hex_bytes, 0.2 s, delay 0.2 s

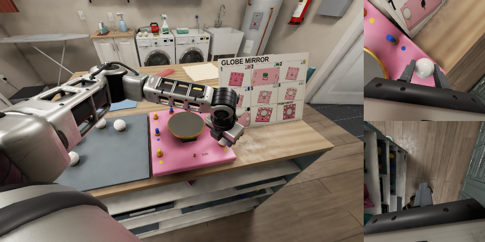R 462 338 -67, 15 98 10, 53 0 -85, 0. L 154 391 322, 26 94 23, 66 0 -75, 44. Base. Head 28 43. Camera 1350, 0 68 73, 100 0 0

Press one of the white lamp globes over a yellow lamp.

800800800800800800FFF800800800800800800787800800800800800
